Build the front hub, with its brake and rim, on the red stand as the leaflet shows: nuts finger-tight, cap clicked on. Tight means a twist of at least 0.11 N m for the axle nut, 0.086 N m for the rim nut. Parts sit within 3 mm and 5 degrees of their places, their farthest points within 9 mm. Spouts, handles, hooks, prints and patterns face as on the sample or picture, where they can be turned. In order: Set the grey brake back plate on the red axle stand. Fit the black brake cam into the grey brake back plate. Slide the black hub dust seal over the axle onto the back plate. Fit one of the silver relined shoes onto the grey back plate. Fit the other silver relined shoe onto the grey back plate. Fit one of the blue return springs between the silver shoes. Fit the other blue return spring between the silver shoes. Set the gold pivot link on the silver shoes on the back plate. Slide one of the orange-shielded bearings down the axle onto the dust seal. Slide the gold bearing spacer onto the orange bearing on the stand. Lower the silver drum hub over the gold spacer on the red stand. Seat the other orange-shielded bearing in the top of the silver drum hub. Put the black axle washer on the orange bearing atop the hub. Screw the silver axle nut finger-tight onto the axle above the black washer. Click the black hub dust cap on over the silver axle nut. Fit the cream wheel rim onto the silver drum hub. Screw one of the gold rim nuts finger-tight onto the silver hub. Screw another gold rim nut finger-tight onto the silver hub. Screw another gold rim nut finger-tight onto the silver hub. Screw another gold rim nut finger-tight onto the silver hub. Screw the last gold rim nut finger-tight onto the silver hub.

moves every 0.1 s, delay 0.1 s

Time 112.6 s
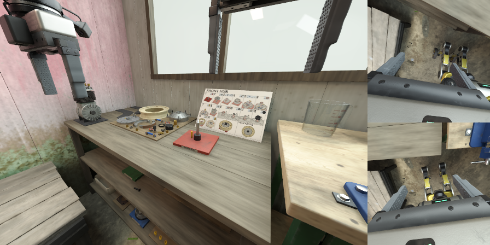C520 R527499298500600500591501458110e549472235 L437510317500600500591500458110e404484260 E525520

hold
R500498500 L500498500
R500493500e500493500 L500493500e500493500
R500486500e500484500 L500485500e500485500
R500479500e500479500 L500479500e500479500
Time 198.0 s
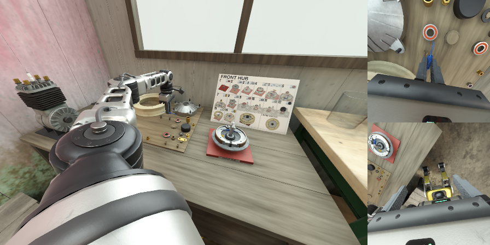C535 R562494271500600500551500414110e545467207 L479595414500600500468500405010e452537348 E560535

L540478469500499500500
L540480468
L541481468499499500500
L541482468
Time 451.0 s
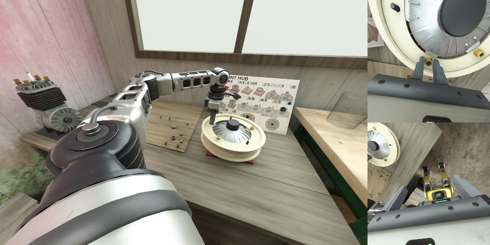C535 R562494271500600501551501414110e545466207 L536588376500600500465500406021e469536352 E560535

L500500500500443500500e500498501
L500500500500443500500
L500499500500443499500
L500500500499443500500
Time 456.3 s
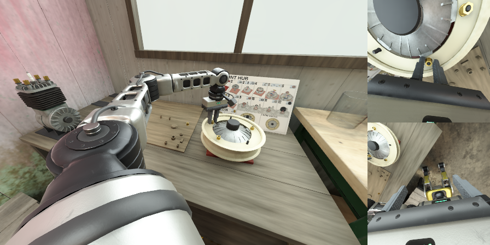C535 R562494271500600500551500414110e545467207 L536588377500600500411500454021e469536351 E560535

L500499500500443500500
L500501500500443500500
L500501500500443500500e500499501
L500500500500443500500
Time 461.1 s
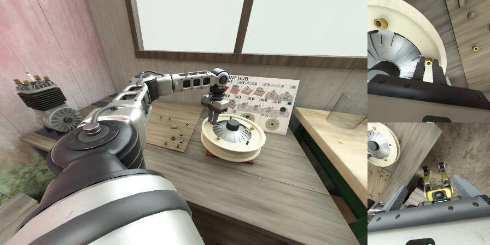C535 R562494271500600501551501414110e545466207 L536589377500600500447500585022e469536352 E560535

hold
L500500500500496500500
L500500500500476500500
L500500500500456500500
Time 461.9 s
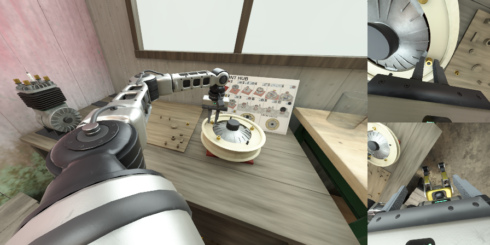C535 R562494271500600501551501414110e545466207 L536588377500600500401500516021e469536352 E560535

L500500500500443500500
L500500500500443500500e500498501
L500500500500442500500
L500500500500446500500
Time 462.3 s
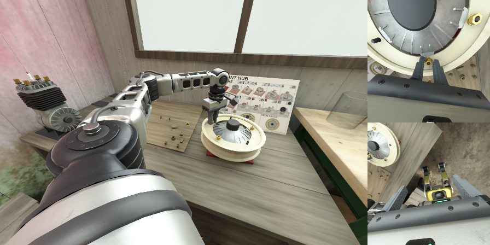C535 R562494271500600501551501414110e545466207 L536588377500600500416500446021e469536352 E560535

L500501500500466500500
L500500500
L500499500500498500500
L500500500500500500479
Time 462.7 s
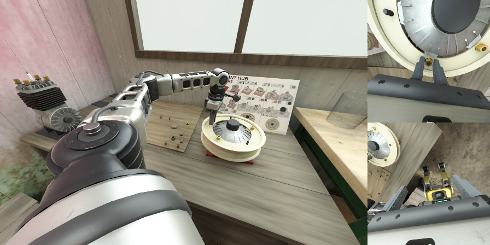C535 R562494271500600501551501414110e545466207 L536588377500600500454500411021e469536352 E560535

hold
L500500500
hold
L500500500500504500500
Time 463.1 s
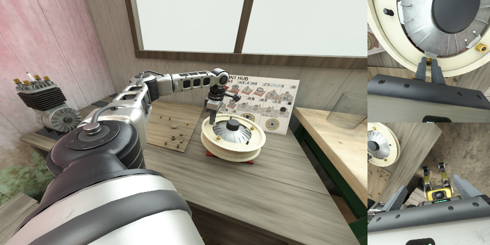C535 R562494271500600501551501414110e545466207 L536588377500600500454500411013e469536352 E560535

L500500500500522500500
L500500500500542500500
L500500500500553500500e499498501
L500500500500555500500
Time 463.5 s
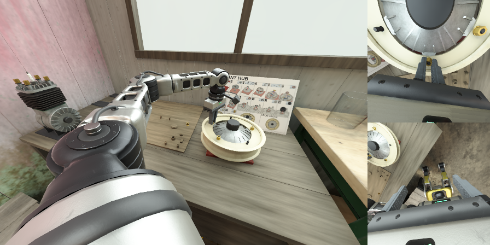C535 R562494271500600501551501414110e545466207 L536588377500600500422500437013e469536351 E560535

L500500500500555500500
L500500500500555500500
L500500500500555500500e500499501
L500500500500555500500
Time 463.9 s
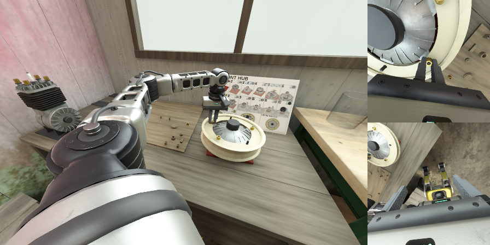C535 R562494271500600501551501414110e545466207 L536588377500600500401500513013e469536352 E560535

L500500500500555500500
L500500500500551500500
L500500500500533500500
hold
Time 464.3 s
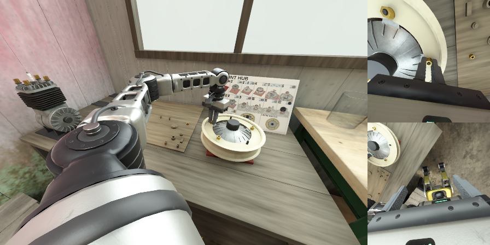C535 R562494271500600501551501414110e545467207 L536588377500600500435500576013e469536352 E560535

hold
hold
L499500499500501500510
L499500499500501500508
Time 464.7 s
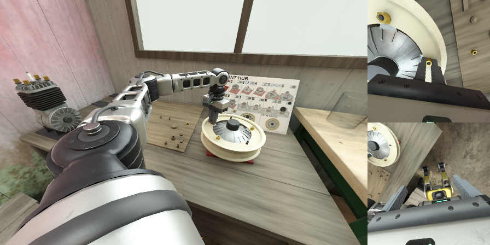C535 R562494271500600501551501414110e545467207 L537588377500600500439500579016e469536351 E560535

L500500500
hold
L500495500
L500487500
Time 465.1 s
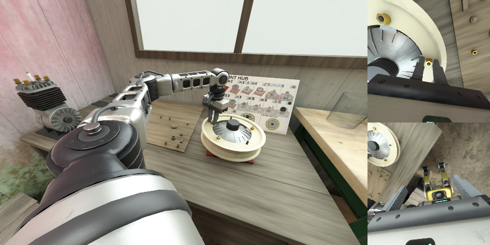C535 R562494271500600501551501414110e545467207 L536588377500600500440500580021e469536351 E560535

Re500500501 L496482500500497500511e497492500
L488483500500493500500
L478488501500488500500
L471494501500484500500
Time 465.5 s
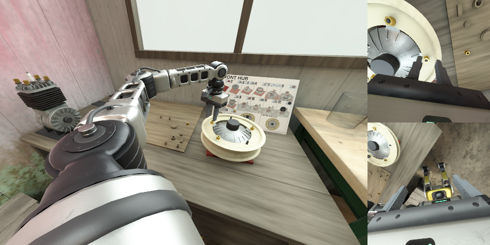C535 R562494271500600501551501414110e545467207 L534582377501600500436500577032e467534351 E560535

L468497501500481500500
L466499501500481501500
L466500501500481501500
L467501501500481500500
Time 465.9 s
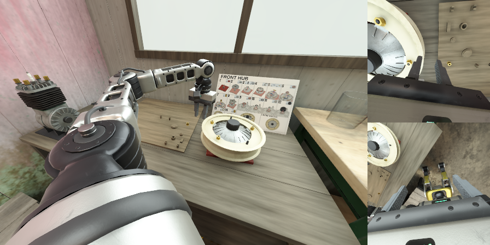C535 R562494271500600501551501414110e545467207 L519580377500600500416500555032e455534349 E560535

L467501501500481500500
L467502501500481500500
L467503501500481500500
L467504501500481500500
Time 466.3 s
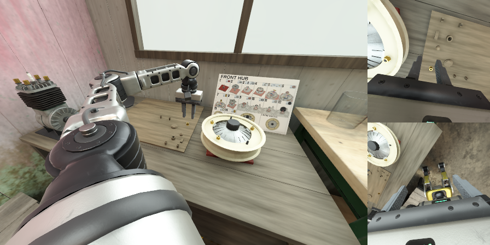C535 R562494271500600501551501414110e545467207 L505581377500600501404500529032e443535345 E560535

L467504501500481500500
L467504501500481500500
L467505501500481500500
L467505501500481501500e480503486
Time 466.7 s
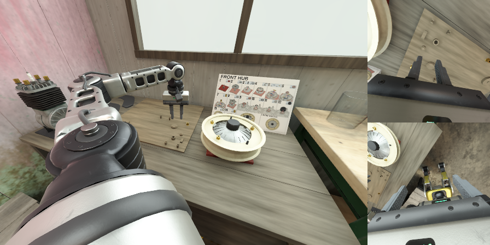C535 R562494271500600501551501414110e545467207 L491583378500600501400500501032e432535338 E560535

L466506501499481501500e481503485
L466506501499481500500e480502483
L466507501500481500500e481501483
L467508501500481500500e482501483
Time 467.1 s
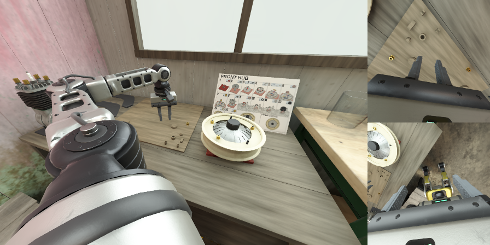C535 R562493271500600501551501414110e545467207 L478584378500600500403500476032e424535331 E560535

L467509501500481500500e484501483
L467509501500481500500e485500484
L467509501500482501500e488502483
Re500497499 L467509501500482501500
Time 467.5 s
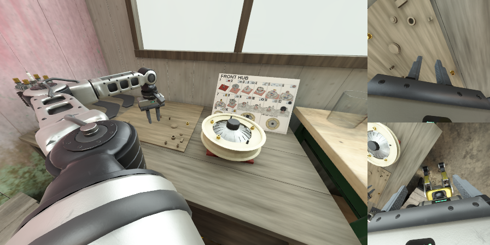C535 R562493271500600501551501414110e545467207 L462588379500600500415500447032e417535324 E560535

L467510502500481500500
L466511501500481500500e491502486
L467512501500481500500
L467512501501481500500
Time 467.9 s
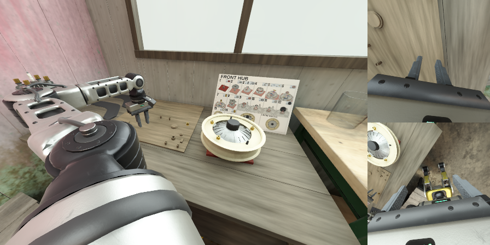C535 R562494271500600500551500414110e545467207 L448593379499600500433499426032e412536318 E560534

L467513501501481500500
L467513501500481500500
L470513501500483500500
L474511501500486500500
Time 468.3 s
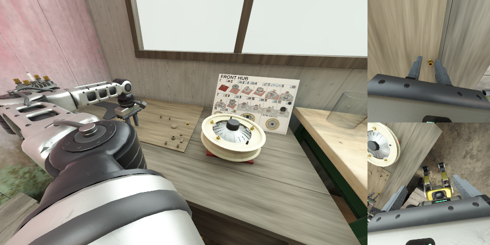C535 R562494271500600501551501414110e545467207 L434599380500600500456500410032e409537313 E560535

L482507500500490500500
hold
L499501501500499501500
hold
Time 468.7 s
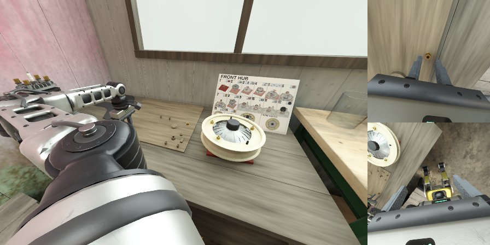C535 R562494271500600501551501414110e545467207 L428602380500600500467500405032e408537311 E560535

L500500500
L500505500e500506499
L500514501500500499500e501508501
L501520502
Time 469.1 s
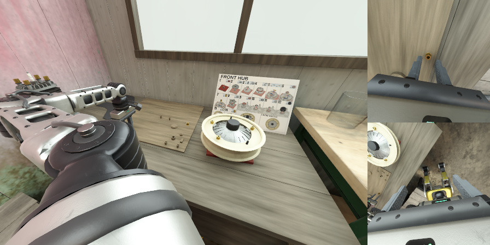C535 R562494271500600501551501414110e545467207 L428603380499600500467500405032e409538311 E560535

L500519501
L500513500
L500506500
hold
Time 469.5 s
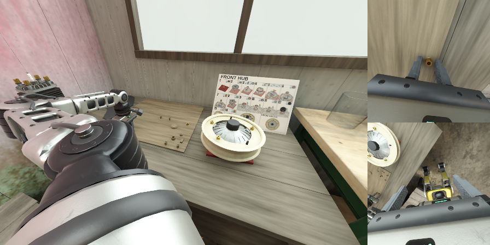C535 R562494271500600501551501414110e545466207 L428610380500600500467500405032e409540312 E560535

hold
L500499500500500500468
hold
hold
hold
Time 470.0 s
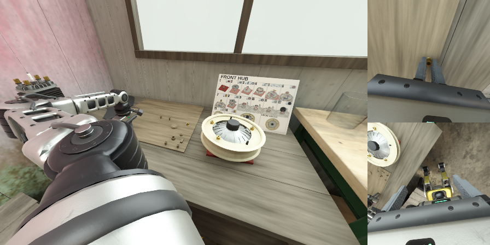C535 R562494271500600501551501414110e545466207 L428610381500600500467500405013e409540312 E560535

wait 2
L500499500
L500493500
L501486499
L509481497500497500500
L520480495500492500500
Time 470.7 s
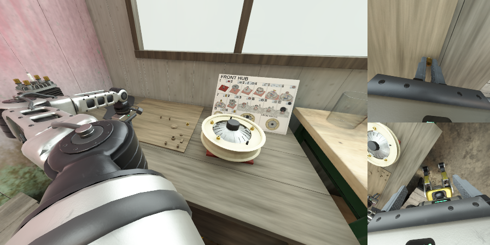C535 R562494271500600501551501414110e545466207 L428608380500600500467500405013e409539312 E560535

L533481491500487500500
L543482488500483500500
L547482487500481500500e503500506
L547483486499481500500
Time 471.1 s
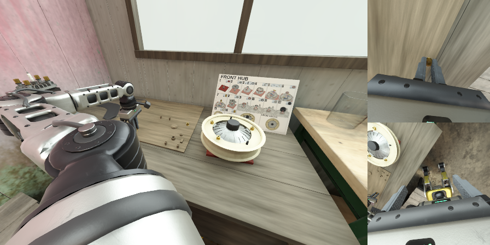C535 R562494271500600500551500414110e545466207 L441599377500600501484501401013e409537312 E560535

L547483487499481499500
L547484487500481499500
L547486486500480500500
L547487486500480500500
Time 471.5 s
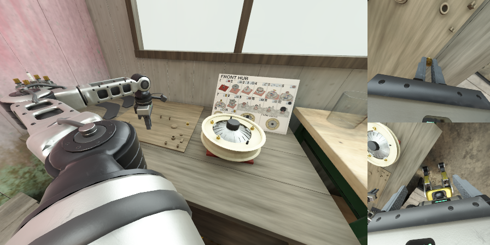C535 R562494271500600500551500414110e545467207 L461591371500600500512500401013e412536318 E560535

L547487487500480499500e519503523
L547487487500481499500
L547487487500481500500
L547489486500480500500
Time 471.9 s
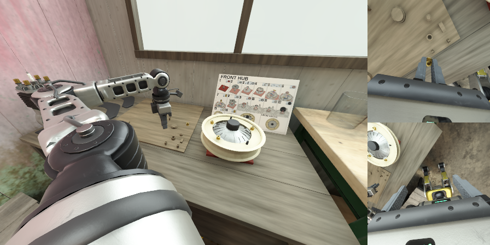C535 R562494271500600500551500414110e545466207 L481586365500600501540501408013e420537327 E560534

L547490487500480499500
L546490487500481499500
L547491487499481500500
L547493486499480500500
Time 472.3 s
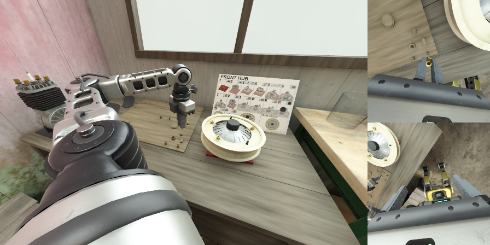C535 R562494271500600501551500414110e545466207 L501581360500600501564501423013e433535339 E560535

L547494487500480499500
L546494487501481499500
L547494486500481500500
L547495486500480500500
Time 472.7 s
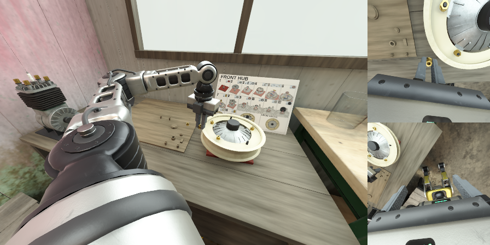C535 R562494271500600501551500414110e545466207 L521578354499600500583501444013e450534348 E560535

L547497487500480499500
L547499487500481499500e545494505
L547500487500481499500
L547500487500481500500
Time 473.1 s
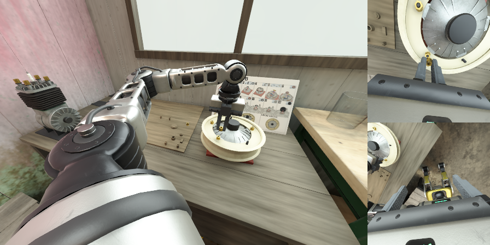C535 R562494271500600501551500414110e545466207 L541577348499600500595501470013e470532352 E560535

L545501487500481500500
L542502487501483499500
L531506491501487499500
L519508495500492499500
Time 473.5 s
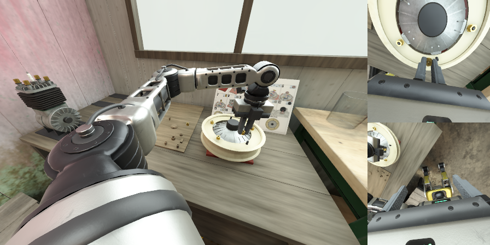C535 R562494271500600501551500414110e545466207 L560577342499600500600501496013e490531350 E560535

L508506498
L502502499500499500500
L500500500
hold
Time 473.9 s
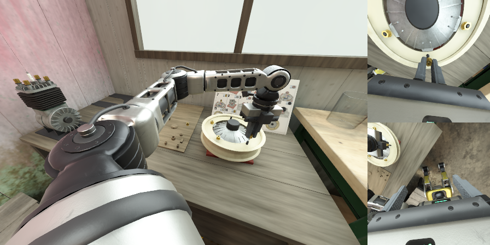C535 R562494271500600501551500414110e545466207 L566580341500600500600500504013e494532349 E560535

hold
L499500499
hold
L499505499500500499500
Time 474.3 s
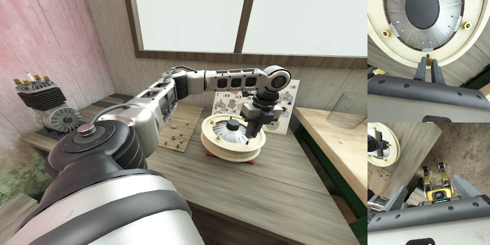C535 R562494271500600501551501414110e545466207 L565580341499600500600501504013e494532349 E560535

L499510500
L499512500
L500512500
L500512500
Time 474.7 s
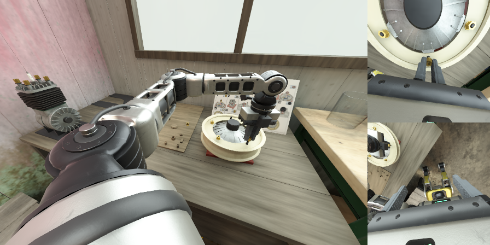C535 R562494271500600501551501414110e545466207 L565584341500600500600500504013e494534349 E560535

L500512500500504500500
L500508500500522500500e500499499
L500502500500541500500
L500501500500551500500
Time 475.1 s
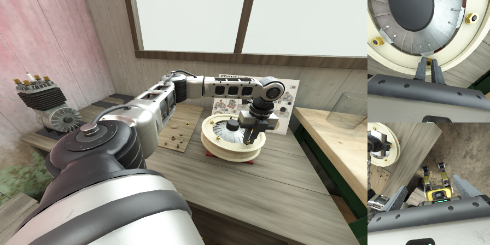C535 R562494271500600501551501414110e545467207 L565588341500600500598500483013e494535350 E560535

L500501500500552500500
L500501500500553500500
L500501500500553500500
L500501500501553500500e500498501
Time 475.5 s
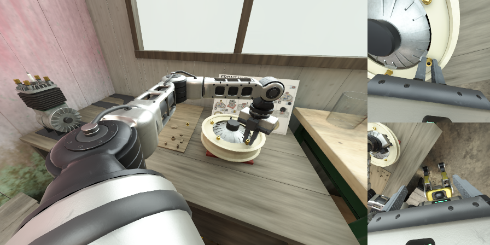C535 R562494271500600501551501414110e545466207 L565587341500600500559500419013e494535350 E560535

L500501500501553500500
L500501500500553500500
L500501500500553500500
L500501500500553500500e500499501
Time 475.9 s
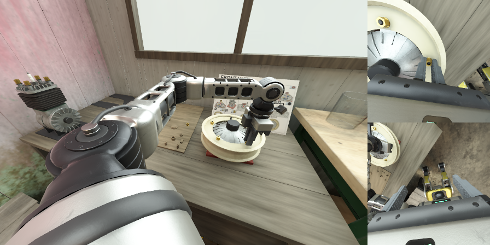C535 R562495271500600501551501414110e545466207 L565588341500600500486500401013e494536350 E560535

L500501500500553500500
L500500501500553500500
L500500501500554500500
L500500501501553500500e500499501
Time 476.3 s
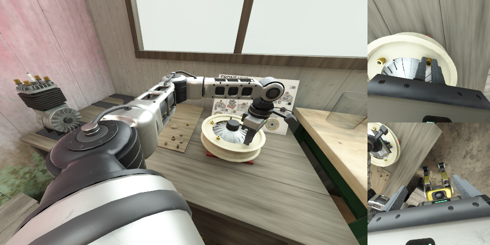C535 R562494271500600501551501414110e545466207 L565588341500600500420500440013e494536350 E560535

L500500500501553500500
L500500501500553500500
L500500501500553500500
L500500501500553500500e500498501
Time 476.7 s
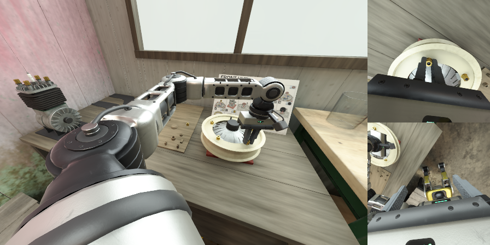C535 R562494271500600501551501414110e545466207 L565588341500600500401500513013e494536350 E560535

L500500500500553500500
L500500500500553500500
L500500500500553500500
L500500500500553500500e500498501
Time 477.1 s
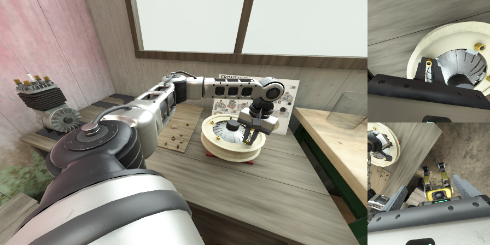C535 R562495271500600501551501414110e545466207 L565588340500600500438500579013e494536349 E560535

L500500500500550500500
L500500500500532500500
hold
hold
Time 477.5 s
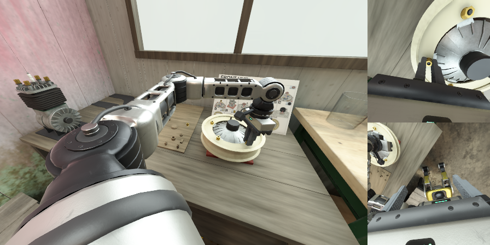C535 R562495271500600501551501414110e545466207 L565588340500600500491500600013e493535349 E560535

hold
L500500500500500500510
L500500500500500500508
hold
